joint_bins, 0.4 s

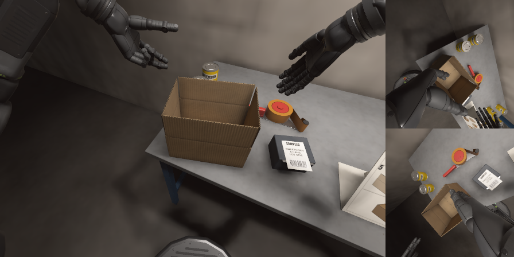R joints 77 44 -35 104 89 -97 144, 497 -139 398, 20 92 -32, 29 -37 -88, 29, tips 56 104 74, 27 143 97, 4 153 102, -17 144 98, -39 123 85. L joints 87 42 -51 93 98 -89 130, 521 109 398, 3 -95 -32, -35 -31 88, 96, tips 30 1 126, 24 -111 122, 6 -110 125, -11 -41 75, -25 -39 71. Torso joints 274. Base. Head 5 47. Camera 99 7 599, 64 6 -77, 9 -100 -1

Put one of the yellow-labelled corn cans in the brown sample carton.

128 128 128 128 128 128 128 86 138 120 132 127 125 133 128 126 130 128 126 130 128 128 128 128 128 128 128 128 128 128 255 125 130 127 128 128 128 128 131 128 128 128 126 129 128 125 128 128 128 128 128 128
